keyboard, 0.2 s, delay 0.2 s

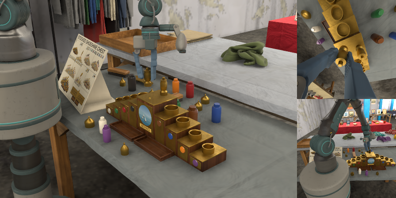R -3 397 1175, -1 98 -20, 100 0 -6, 25. Base. Camera 1340, -1 38 92, 100 3 0

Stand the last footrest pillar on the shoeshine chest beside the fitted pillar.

> d1 f7 s7 x25
